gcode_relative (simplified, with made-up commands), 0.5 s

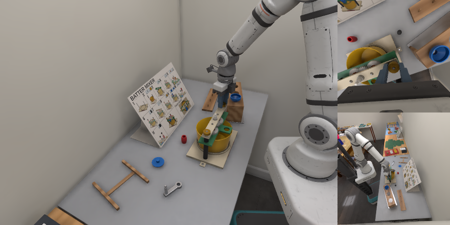R 311 -310 170, 0 0 -100, -67 -74 0, 29. Base. Camera 469 514 741, 9 -80 -60, -100 -7 -7

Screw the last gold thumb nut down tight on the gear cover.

G91 G1 X0.8 Y-0.4 Z0.8 A0.0 B0.0 C-58.8 S22.5
